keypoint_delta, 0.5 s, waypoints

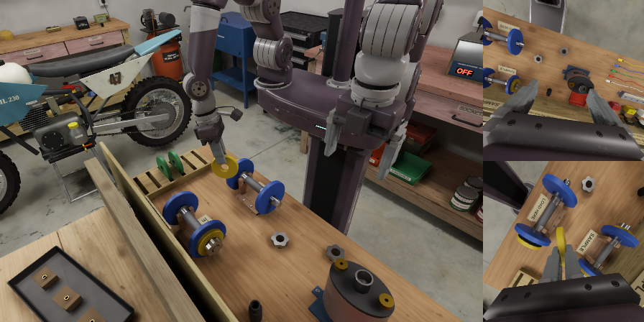R -84 509 661, 20 97 -12, -12 -9 -99, 12. L 198 333 413, 0 100 0, 71 0 -70, 94. Base. Camera 1554, -3 62 78, 100 5 0

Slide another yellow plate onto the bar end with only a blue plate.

R606512394488501502509502528 L501500500 B500500500
